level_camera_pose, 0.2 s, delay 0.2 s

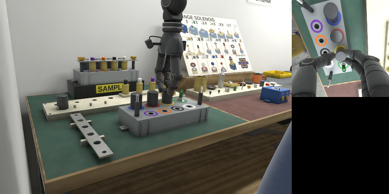R 80 164 678, 0 100 0, -28 0 96, 27, tips 0 -26 176, 15 23 178, -15 24 178. Base. Camera 268, 1 28 96, 100 -4 0
R520541419500600500472500596027t500500500i500500500m500500500 B500500500

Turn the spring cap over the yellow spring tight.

R520541419500600501541499591010t500516495i500490497m500488496
